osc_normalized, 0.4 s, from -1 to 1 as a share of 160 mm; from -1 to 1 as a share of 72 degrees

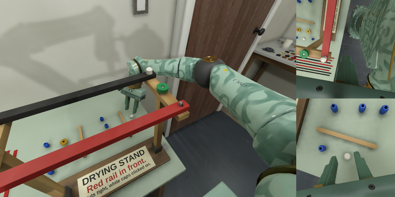R 577 -173 863, -18 30 -94, 87 49 -1, 36. L 232 91 1238, 1 0 -100, -100 2 -1, 0. Base. Head -29 43. Camera 155 -40 1339, 64 -35 -68, -48 -88 0

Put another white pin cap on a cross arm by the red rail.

[-0.005, 0.002, -0.016, 0.000, 0.000, 0.000, 0.35, 0.000, 0.000, 0.000, 0.000, 0.000, 0.000, 1.00, 0.000, 0.000, 0.000, 0.000, 0.000]
